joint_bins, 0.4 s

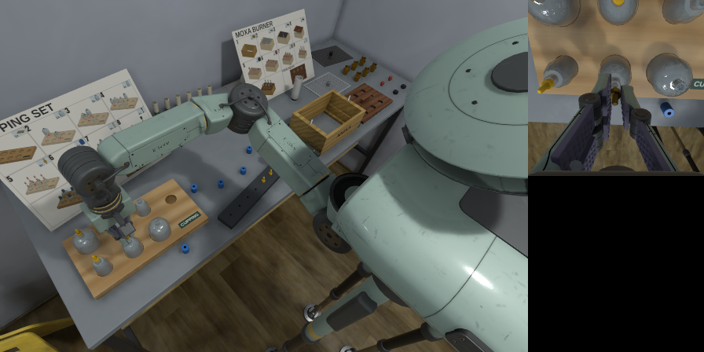R joints 1 109 -86 94 -71 93 -88, 573 389 941, 0 0 -100, 5 -100 0, 10. Torso joints 619. Base. Camera 164 408 1610, 39 -48 -79, -68 -73 11

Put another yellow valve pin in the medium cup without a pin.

128 126 126 130 126 126 129 15 128 128 128 128
